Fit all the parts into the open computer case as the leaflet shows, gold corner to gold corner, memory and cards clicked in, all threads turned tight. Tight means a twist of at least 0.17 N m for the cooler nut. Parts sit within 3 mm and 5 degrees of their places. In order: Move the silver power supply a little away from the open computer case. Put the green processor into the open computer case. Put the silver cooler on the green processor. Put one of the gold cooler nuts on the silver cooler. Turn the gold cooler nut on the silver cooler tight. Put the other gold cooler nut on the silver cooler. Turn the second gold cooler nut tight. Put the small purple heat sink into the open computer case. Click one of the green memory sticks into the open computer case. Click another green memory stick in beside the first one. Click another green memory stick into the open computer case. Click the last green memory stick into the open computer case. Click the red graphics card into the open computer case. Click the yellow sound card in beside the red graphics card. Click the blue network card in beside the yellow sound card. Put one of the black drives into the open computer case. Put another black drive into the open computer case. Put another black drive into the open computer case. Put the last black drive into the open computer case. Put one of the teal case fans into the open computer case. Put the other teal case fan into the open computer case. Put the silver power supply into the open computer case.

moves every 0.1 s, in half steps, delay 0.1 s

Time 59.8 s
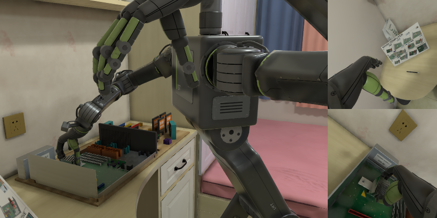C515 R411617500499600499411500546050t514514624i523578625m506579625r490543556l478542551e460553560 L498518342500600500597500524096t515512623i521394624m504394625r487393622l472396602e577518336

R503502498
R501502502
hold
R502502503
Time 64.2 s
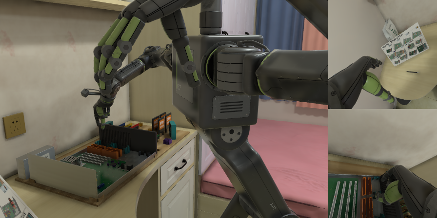C515 R432599557499600499450500587018t515523624i516569625m506543573r490540565l479540559e490527589 L498518343500600500597500524096t515512623i521394624m504394625r487393622l472396602e578518336

R545494628502538499500t499497501i499504501m500500501r500500501e567448514
R544500626502536499500e560458508
R544506626500536500500e552464504
R544516626500536500500t500498500
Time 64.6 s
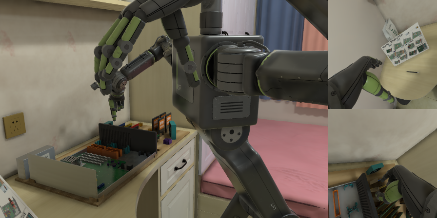C515 R443599589499600500480500598020t515522625i515571625m506543574r490540566l478539559e508512592 L498517343500600500597500524096t515512623i521394624m504394625r487393622l472396602e578518336

R545524625500536500500
R544526623502536499500
R543528622502536499500
R542532620500536500500
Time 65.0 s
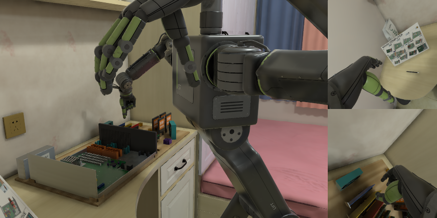C515 R453605617499600500508500600022t515521624i515572626m506543574r490540566l478539559e511510592 L498517343500600500597500524096t515512623i521394624m504394625r487393622l472396602e578518336

R541536618500536500500
R540542617502534499500
R538548608502532499500
R533544590500528500500
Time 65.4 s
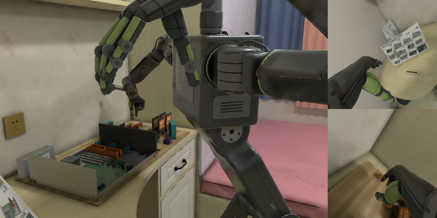C515 R461613640499600500531501595022t515521624i515572626m506543574r490540566l478539559e507513592 L498517343500600500597500524096t515512623i521394624m504394625r487393622l472396602e578518336

R524536571500522500500
R515528546503512500500
R507520524503506500500
R503508510
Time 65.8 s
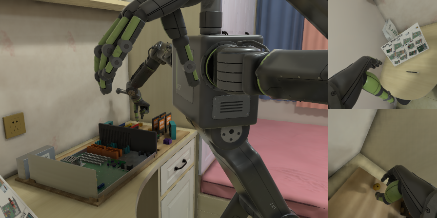C515 R466621654499600500544501590022t515521624i515572626m506543574r490540566l478539559e498524591 L498517343500600500597500524096t515512623i521394624m504394625r487393622l472396602e578518336

R501500502502502499500
hold
hold
hold
hold
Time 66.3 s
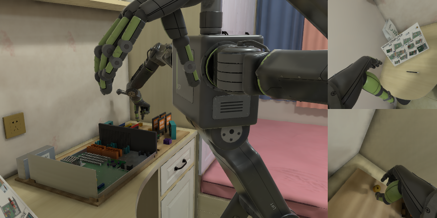C515 R466622655499600500545500589022t515521624i515572626m506543574r490540566l478539559e497524591 L498517343500600500597500524096t515512623i521394624m504394625r487393622l472396602e578518336

R499498496
R498498494
hold
hold
R499498498
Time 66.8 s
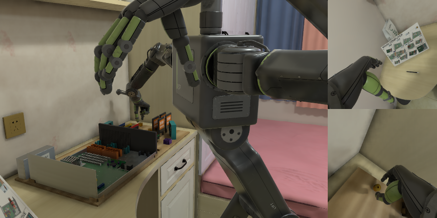C515 R466622654499600500545500589022t515521624i515572626m506543574r490540566l478539559e497524591 L498517343500600500597500524096t515512623i521394624m504394625r487393622l472396602e578518336

hold
R499506498
R500522500
R500530500499498498500
R498524501
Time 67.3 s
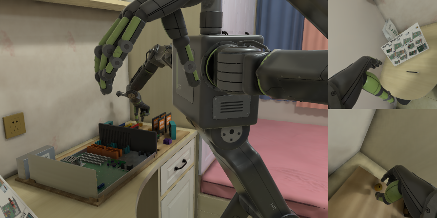C515 R466626654500600500544500590022t515521624i515572626m506543574r490540566l478539559e495527590 L498517343500600500597500524096t515512623i521394624m504394625r487393622l472396602e578518336

R499512498500500500500
R500504497
hold
hold
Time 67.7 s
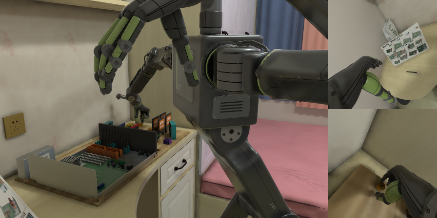C515 R466628654500600500544500590022t515521624i515572626m506543574r490540566l478539559e494529590 L498517343500600500597500524096t515512623i521394624m504394625r487393622l472396602e578518336

hold
hold
hold
R500496500
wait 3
Rt500506500i500495500
hold
Ri500495500
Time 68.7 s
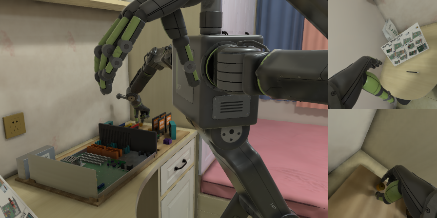C515 R466628655500600500544500590016t515525624i515569626m506543574r490540566l478539559e494529590 L498517343500600500597500524096t515512623i521394624m504394625r487393622l472396602e578518336

Rt500505500i500494500
Rt500504500i500495500
Rt500504500i500494500
Rt500503499i500496499
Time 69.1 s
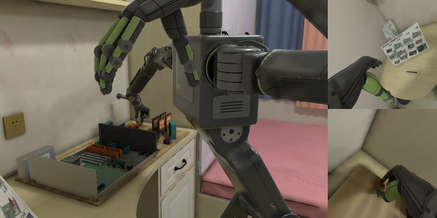C515 R466628655500600500544500590011t515528625i515564626m506543574r490540566l478539559e494529590 L498517343500600500597500524096t515512623i521394624m504394625r487393622l472396602e578518336

Rt501510497i502489496m500500498r500500498l501501499
Rt502517495i503483494m500500497r500500497l501501497
Rt502520493i503482493m500500497
Rt502520494i503482494m500500497r500500497l501500497
